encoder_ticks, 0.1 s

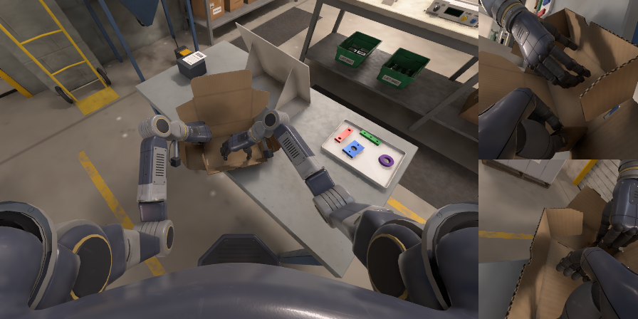R joints 14 34 -44 71 60 -78 -67, 470 9 821, 0 7 -100, -3 100 7, 78, tips 15 0 124, 21 94 125, 4 94 125, -13 94 122, -27 93 108. L joints 13 17 -10 92 35 -81 -82, 518 148 859, 36 10 -93, -26 96 0, 0, tips 15 -40 124, 16 -52 126, 7 -45 63, -10 -43 56, -22 -42 51. Torso joints 609. Base. Head 0 60. Camera 99 0 1453, 49 0 -87, 0 -100 0
2207,2431,1545,2854,2727,1161,1291,78,15,0,124,21,94,125,4,94,125,-13,94,122,-27,93,108,2195,2247,1936,3100,2446,1126,1119,0,15,-40,124,16,-52,126,7,-45,63,-10,-43,56,-22,-42,51,609,0,0,2048,2049,2734

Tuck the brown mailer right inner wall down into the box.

2243,2397,1544,2898,2707,1146,1305,79,15,0,124,21,93,125,4,94,125,-13,94,122,-28,95,107,2181,2250,1927,3088,2449,1134,1116,0,19,-61,116,21,-31,115,7,-45,63,-10,-43,55,-21,-41,52,609,0,0,2048,2048,2734
